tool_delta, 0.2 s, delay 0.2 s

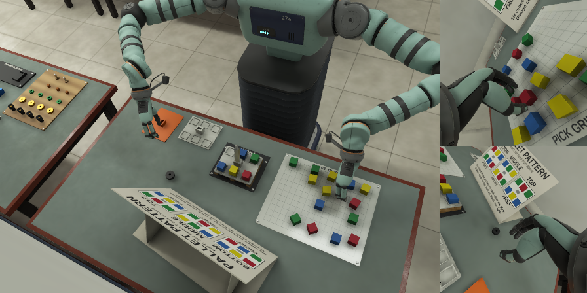R -303 860 662, 14 99 -1, -11 0 -99, 38, tips 13 14 104, 18 65 105, 3 64 105. L 281 961 458, 19 98 -9, 41 0 91, 38, tips 13 -14 104, 18 -64 105, 4 -64 106. Base. Camera 1008, -9 83 56, 99 11 0

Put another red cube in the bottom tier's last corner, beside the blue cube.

R500500500500500500501t500500500i500500500m500500500 L504500513500499501488t500491500i500509500m500506500 B500500500
